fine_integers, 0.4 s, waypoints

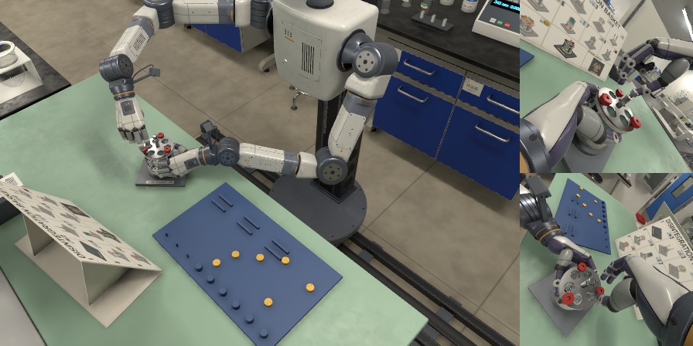R 625 -176 149, 0 0 -100, 42 91 0, 27, tips 15 26 124, 24 68 126, 6 68 125, -10 40 66, -22 39 59. L 591 -165 78, 20 -96 -19, -98 -20 0, 77, tips 15 -1 125, 21 -93 126, 4 -94 126, -13 -94 122, -27 -89 109. Base. Camera 971 774 1008, -43 -52 -74, -73 68 -6
62496,-17575,14945,6825,30631,-35,2714,1484,2571,12404,2362,6763,12558,566,6807,12479,-1000,4029,6609,-2160,3894,5943,59139,-16465,7845,15139,-12337,12498,7706,1499,-125,12467,2072,-9281,12588,383,-9381,12564,-1269,-9379,12197,-2670,-8937,10909,0,0,0

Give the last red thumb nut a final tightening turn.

58618,-12933,16875,4496,31068,-111,2768,1402,2524,12405,2365,6758,12560,569,6802,12482,-1003,4036,6618,-2138,3887,5939,59132,-16429,7853,15145,-12304,12487,6206,1566,-2033,12466,2104,-8364,12644,304,-8799,12552,-1278,-8984,12192,-2786,-9052,10906,1,-1,-3
